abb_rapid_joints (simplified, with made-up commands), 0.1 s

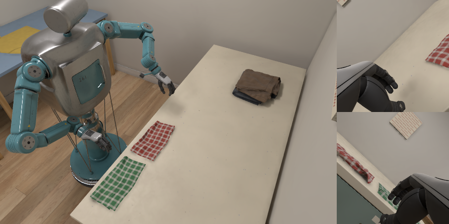R joints 43 51 -110 124 -51 -88 112, 366 -194 809, 59 0 -81, 81 0 59, 34, tips 15 23 124, 21 71 125, 4 71 126. L joints 41 69 -59 129 18 -62 71, 456 281 889, 17 0 -99, -99 0 -17, 29, tips 15 -25 124, 21 -69 125, 4 -69 126. Torso joints 310. Base. Camera 1034 -691 1852, -36 61 -71, 86 51 0
T_ROB_R: MoveAbsJ [42.9,50.9,-110.1,124.2,-51.4,-88.5,112.3], v10, fine, tool0;
T_ROB_R: g_MoveTo 33.7;
T_ROB_R: Set_thumb [14.9,22.6,124.2];
T_ROB_R: Set_index [21.2,71.4,125.4];
T_ROB_R: Set_middle [3.8,71.3,125.6];
T_ROB_L: MoveAbsJ [40.6,69.1,-59.4,129.5,17.6,-61.5,70.7], v10, fine, tool0;
T_ROB_L: g_MoveTo 29.5;
T_ROB_L: Set_thumb [14.9,-24.9,124.2];
T_ROB_L: Set_index [20.7,-69.3,125.3];
T_ROB_L: Set_middle [4.1,-69.4,125.6];
Set_torso [310.4];
Set_base [0.0,0.0,0.0];

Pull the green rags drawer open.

T_ROB_R: MoveAbsJ [38.6,52.1,-112.0,116.7,-61.0,-89.0,120.2], v300, fine, tool0;
T_ROB_R: g_MoveTo 34.0;
T_ROB_R: Set_thumb [15.0,22.5,124.2];
T_ROB_R: Set_index [21.2,71.1,125.4];
T_ROB_L: MoveAbsJ [40.6,69.1,-59.4,129.6,17.6,-61.6,70.7], v10, fine, tool0;
T_ROB_L: g_MoveTo 29.4;
T_ROB_L: Set_index [20.7,-69.5,125.5];
T_ROB_L: Set_middle [4.1,-69.3,125.6];
Set_base [0.0,-0.2,0.0];
